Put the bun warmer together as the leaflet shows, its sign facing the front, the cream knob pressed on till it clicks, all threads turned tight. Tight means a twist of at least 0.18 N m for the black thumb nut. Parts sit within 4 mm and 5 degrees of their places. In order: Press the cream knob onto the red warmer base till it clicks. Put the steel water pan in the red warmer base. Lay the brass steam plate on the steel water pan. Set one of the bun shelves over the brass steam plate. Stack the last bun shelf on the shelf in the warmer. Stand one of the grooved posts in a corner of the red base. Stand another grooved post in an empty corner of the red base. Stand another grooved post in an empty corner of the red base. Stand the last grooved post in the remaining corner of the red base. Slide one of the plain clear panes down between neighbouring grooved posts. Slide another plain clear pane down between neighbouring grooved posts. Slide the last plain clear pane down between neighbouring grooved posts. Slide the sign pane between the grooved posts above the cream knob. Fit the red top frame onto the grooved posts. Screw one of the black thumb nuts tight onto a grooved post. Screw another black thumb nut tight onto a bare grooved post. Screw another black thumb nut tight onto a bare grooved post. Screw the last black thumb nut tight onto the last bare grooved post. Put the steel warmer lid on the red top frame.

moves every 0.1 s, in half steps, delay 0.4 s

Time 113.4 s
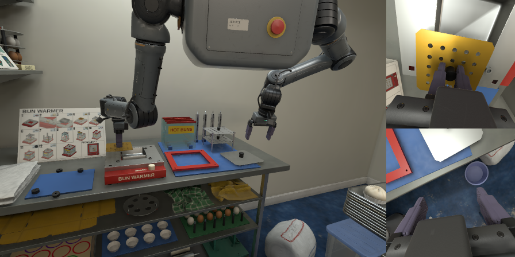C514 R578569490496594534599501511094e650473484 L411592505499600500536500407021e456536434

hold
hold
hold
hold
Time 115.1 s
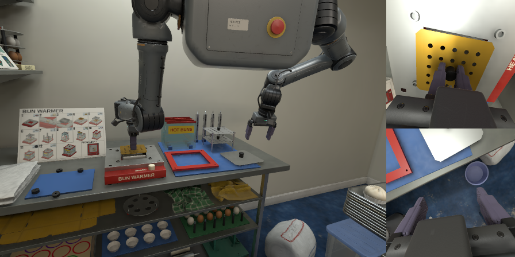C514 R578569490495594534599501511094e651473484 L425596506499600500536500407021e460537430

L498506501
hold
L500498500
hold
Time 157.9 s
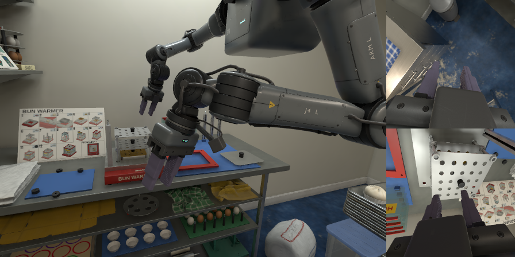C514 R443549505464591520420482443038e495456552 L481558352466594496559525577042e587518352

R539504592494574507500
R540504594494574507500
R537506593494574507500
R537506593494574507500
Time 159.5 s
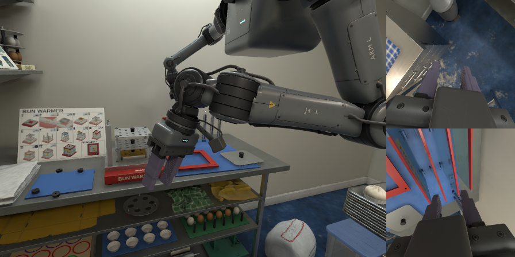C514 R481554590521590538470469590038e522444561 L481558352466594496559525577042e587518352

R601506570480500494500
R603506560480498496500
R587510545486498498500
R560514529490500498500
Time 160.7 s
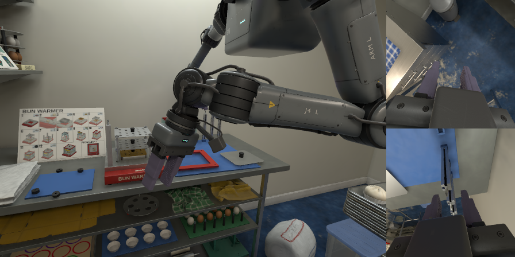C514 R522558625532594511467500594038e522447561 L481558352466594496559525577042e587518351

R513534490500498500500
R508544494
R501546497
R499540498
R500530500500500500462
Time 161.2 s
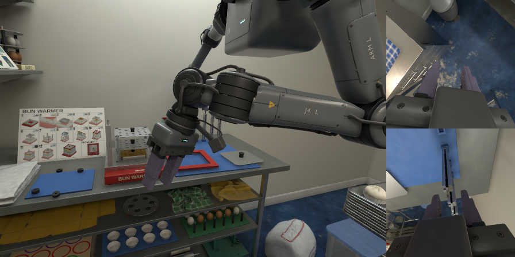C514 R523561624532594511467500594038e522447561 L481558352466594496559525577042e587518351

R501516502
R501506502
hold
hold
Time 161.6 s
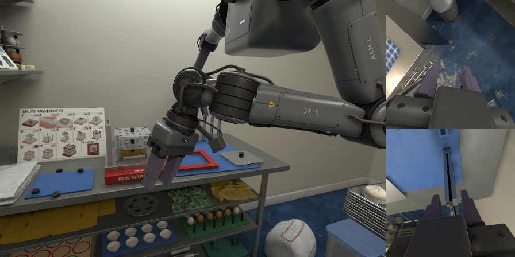C514 R524570623532594511466501594038e518453560 L481558352466594496559525577042e587518351

hold
hold
R496466500
R485434500502496499500
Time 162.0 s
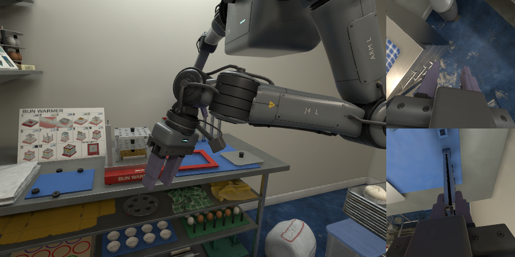C514 R524572623532594511466500594020e517455559 L481558352466594496559525577042e587518351

R444440502509480500500
R398466499516460501500
R372482491521450501500
R371488488522448501500
R370490481524446500500
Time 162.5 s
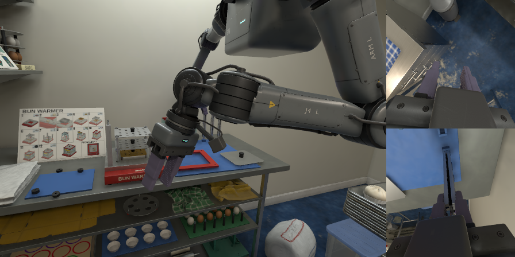C514 R522565623532594513465499594020e520450560 L481558352466594496559525577042e587518352

R372492472525446502500
R374490462523446502500
R377490454520444500500
R379490444516444497500
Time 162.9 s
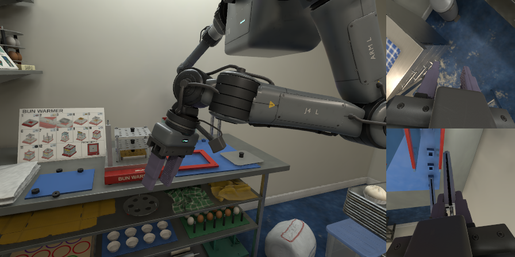C514 R497559622523590536435487575019e521446561 L481558352466594496559525577042e587518351

R384492435511444495500
R389492428506444495500
R392492420506442493500
R398492413506442493500
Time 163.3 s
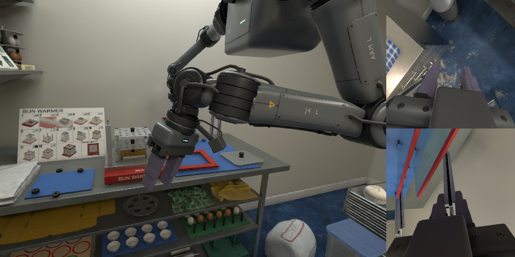C514 R469557614503582557411476539019e518447560 L481558352466594496559525577042e587518351

R402492409506446493500e471508496
R408492406503458496500e462508489
R408490402498472501500
R419496399493484499500
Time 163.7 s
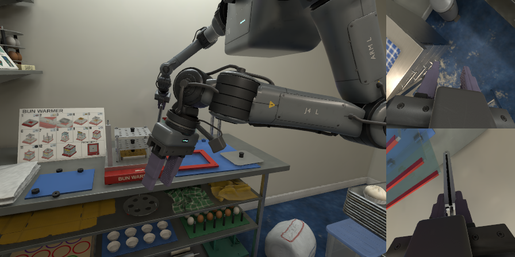C514 R444555598481579559402480496019e514449559 L481558352466594496559525577042e587518351

R422496395489494496500
R427494395487498491500
R430494392484500485500
R433496390483500483500
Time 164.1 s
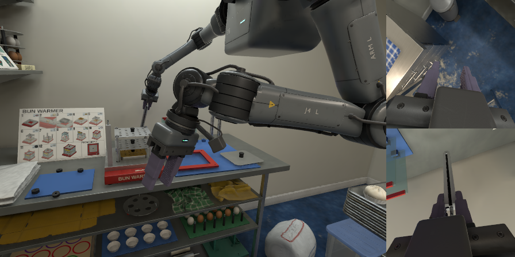C514 R423554577465578552408483464019e506452557 L481558352466594496559525577042e587518351

R433496390484500481500
R436494391488500479500e399510411
R440496396491500480500
R455504422493500486500
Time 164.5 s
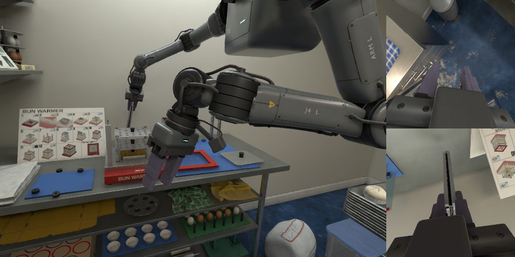C514 R407553553470585542408486463019e489457548 L481558352466594496559525577042e587518351

R473514451496500491500
R488512479
hold
R501500502500500500500
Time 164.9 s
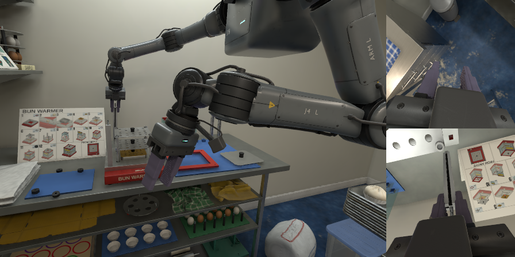C514 R392552529484593533407496464019e468460529 L481558352466594496559525577042e587518352

hold
hold
R501502502
R500508504
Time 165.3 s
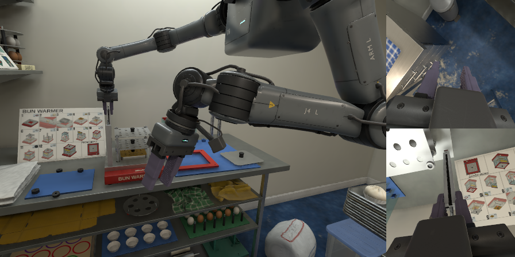C514 R389554522487594531407500464019e462461521 L481558352466594496559525577042e587518352

R500510504
R502510504
R501510502
R500510500
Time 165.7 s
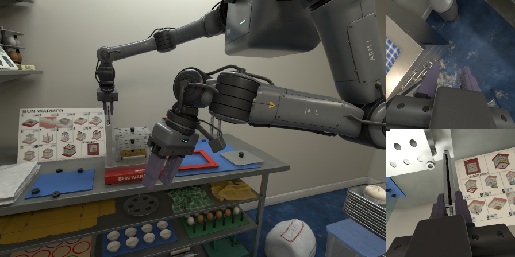C514 R389554523488594531407500464019e462462521 L481558352466594496559525577042e587518352

R497510499
R500500500
hold
hold
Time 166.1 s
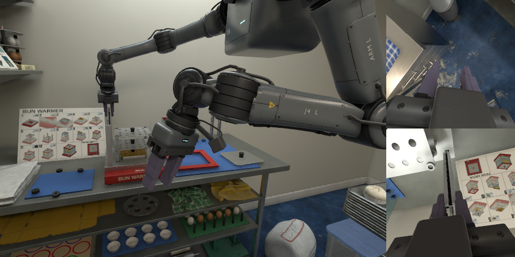C514 R389557523488594531407500464019e462463521 L481558352466594496559525577042e587518352

hold
hold
hold
R498488501
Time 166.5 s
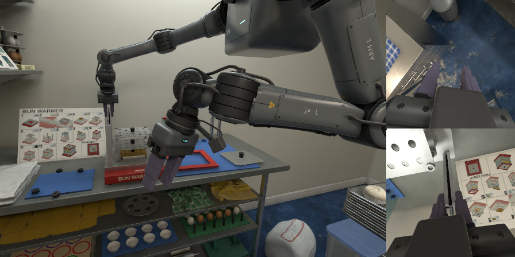C514 R389557523488594531407500464019e462463521 L481558352466594496559525577042e587518352

R498478501
hold
R500494500
R502500499
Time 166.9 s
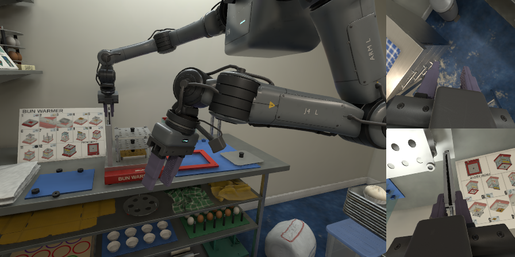C514 R389557523488594531407500464019e462463521 L481558352466594496559525577042e587518352

hold
hold
R498504501
R498508501
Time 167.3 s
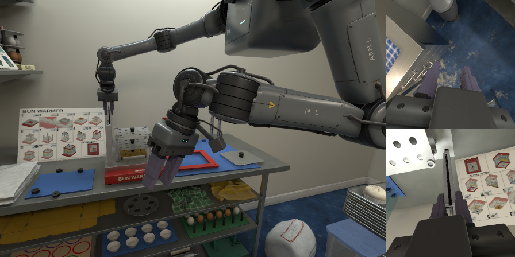C514 R389554523488594531407500464019e462462521 L481558352466594496559525577042e587518352

R498510501
R500510500
R500510500
R500510500
R498510501
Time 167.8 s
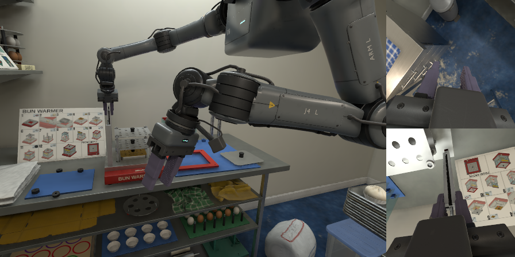C514 R389555523488594531407500464019e462462521 L481558352466594496559525577042e587518352

R500498500
hold
hold
hold
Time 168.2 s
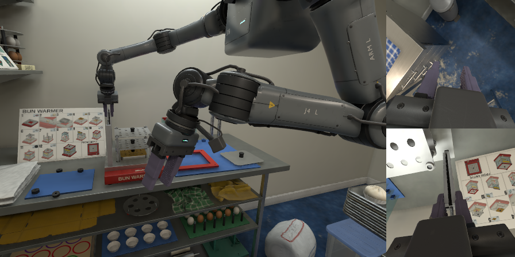C514 R389557524488594531407500464019e462463520 L481558352466594496559525577042e587518352

hold
hold
R500500500
R498504501
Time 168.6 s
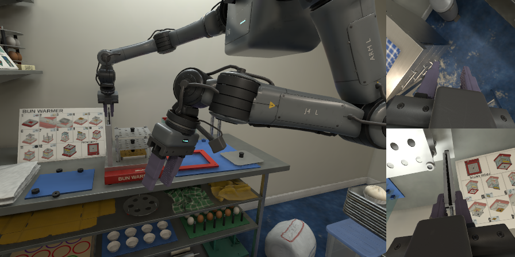C514 R389557524488594531407500464019e462463521 L481558352466594496559525577042e587518352

R498506501
R498506501
R500506500
R502504499
R502504499
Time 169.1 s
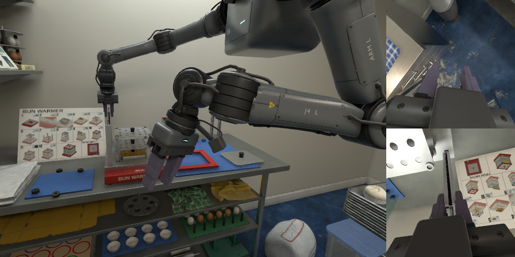C514 R389557524488594531407500464019e462463520 L481558352466594496559525577042e587518352

R502504499
R503504501
R502504504
R500506504
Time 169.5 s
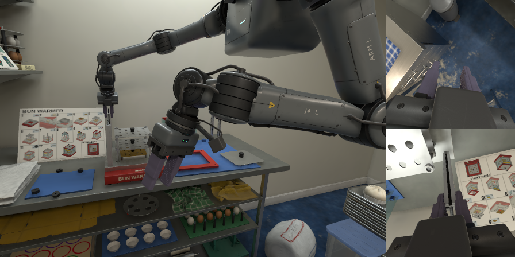C514 R389559523488594531407500464019e462464520 L481558352466594496559525577042e587518352

R499506503
R498504501
R500504500
hold
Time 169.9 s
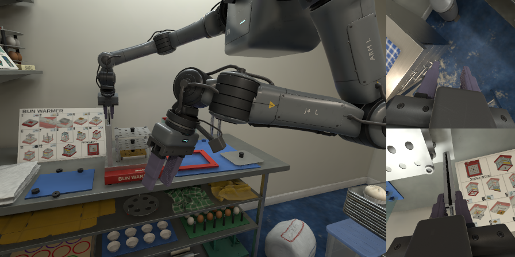C514 R389560523487594531407499464019e462464520 L481558352466594496559525577042e587518352

hold
hold
R500500500502500499535
hold
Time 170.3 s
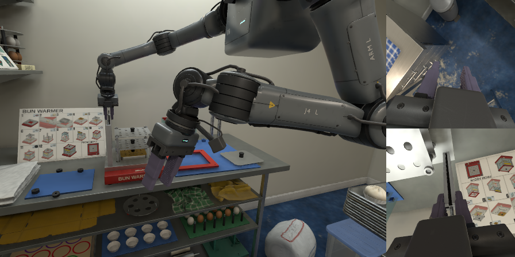C514 R389561524488594531407500464019e462465519 L481558352466594496559525577042e587518352

hold
hold
hold
hold
hold
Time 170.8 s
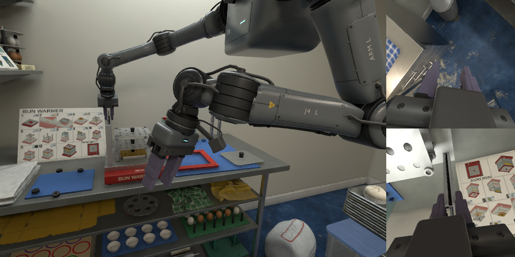C514 R389561523487594531407500464019e462465519 L481558352466594496559525577042e587518352

hold
R500482500
R500448500
R501430511497492499500
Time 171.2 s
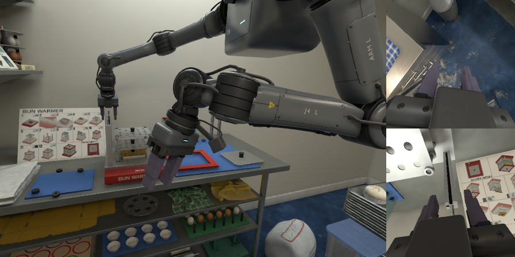C514 R389561524488594532407500464055e462465519 L481558352466594496559525577042e587518352

R502438528495478498500
R508462549491460495484
R511488570489442492500
R518508582488432488500
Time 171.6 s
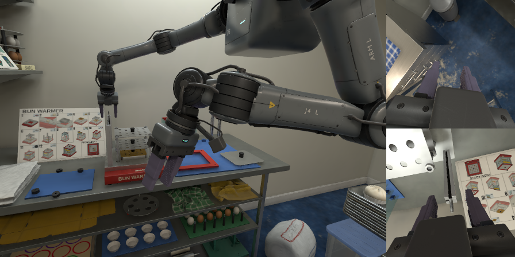C514 R389556523488594532407500464054e462463521 L481558352466594496559525577042e587518352

R526518583488428488500
R530520579490426487500
R537520575493426486500
R541520569495426485500
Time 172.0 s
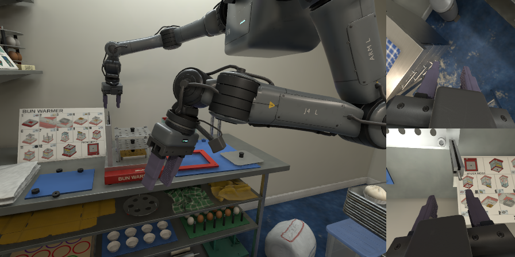C514 R390547534483596522421500438054e469457532 L481558352466594496559525577042e587518352

R547520567497426484500
R559522570500428485500
R575524575502432486500
R591526577503448488500
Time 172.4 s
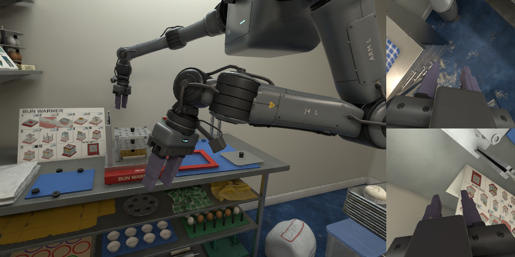C514 R397551551487599506466501406038e474456537 L481558352466594496559525577042e587518352

R599528571501472493500
R606530561501490497500
R607528549
R595522537
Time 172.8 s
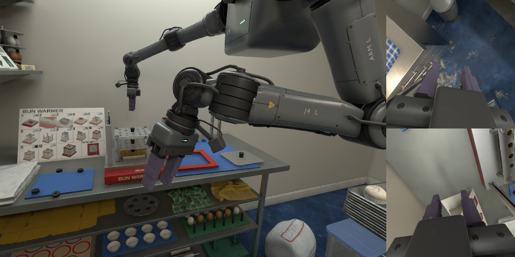C514 R410556567497600500520501402038e473457536 L481558352466594496559525577042e587518352

R571516524
R539510513
R516504506
hold
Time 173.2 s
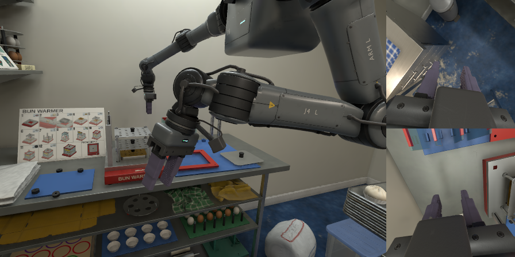C514 R433562581501600501532501405038e489456549 L481558352466594496559525577042e587518352

hold
R500498500 L500498500
R500490500e496484500 L500490500e500490500
R500474500e495468498 L500474500e501472497
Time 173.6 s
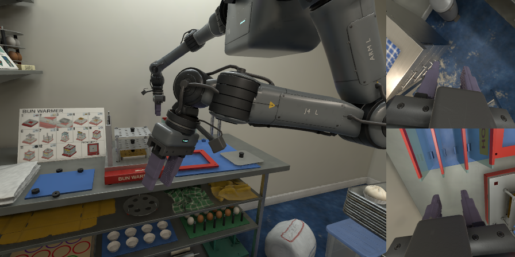C514 R443565584500600501532501405038e498454553 L481558352466594496559525577042e587518352

R498458501e497458499 L500458500e499460503
R500452500e501456502 L500452500e499458512
R500454500e503458501 L500454500e499460512
R500462500e499460498 L500462500e500460496
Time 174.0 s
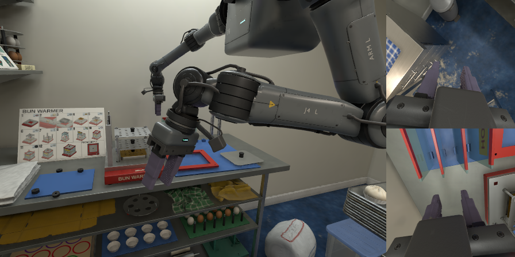C514 R444564585501600501532501405038e498453554 L481557352466594496559525577042e587517353

R502478499e495472498 L499476498e501466478
Le501484484
L500500500
hold
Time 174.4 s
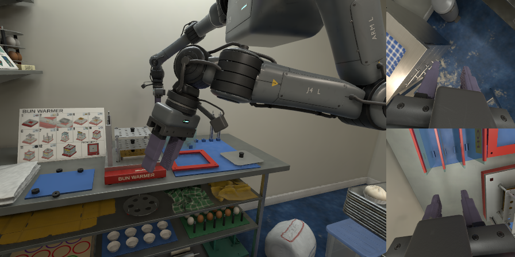C514 R443554585500600501532501405038e498443554 L481547352466594496559525577042e587508355

hold
hold
B497499500
B487497500
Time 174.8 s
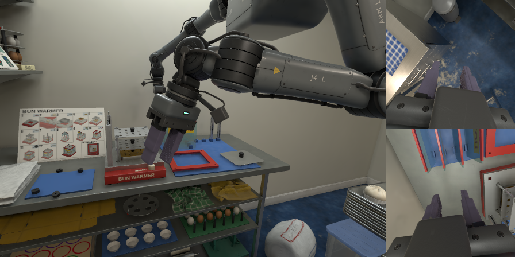C514 R444551584501600501532501405038e498440553 L481545352466594496559525577042e587504352

B473493499
B459489499
B450487499
B447486499
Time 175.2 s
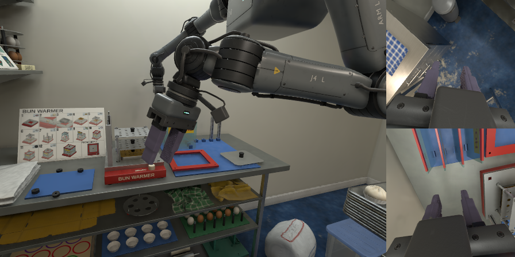C514 R444551585500600501532501405038e498440554 L482544352466594496559525577042e587504352

R500500500 B448486499
B454487499
B465490499
B479494500
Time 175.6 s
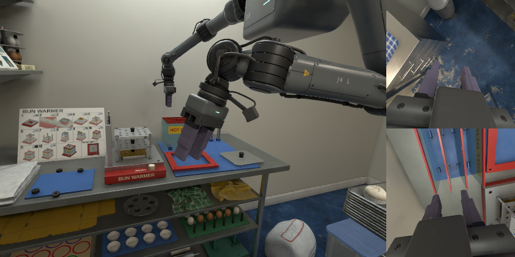C514 R463551592501600501532501405038e514440560 L500544360466594496559525577042e603504359

hold
hold
hold
hold
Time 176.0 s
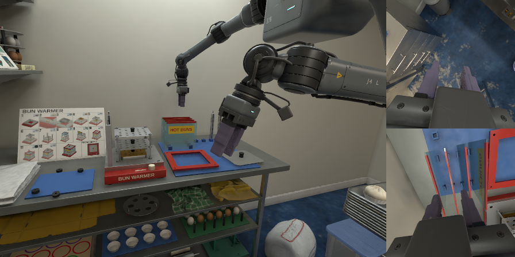C514 R481551600501600501531501405038e534440568 L518545367466594496559525577042e622504366

hold
hold
R514502531
R531506563
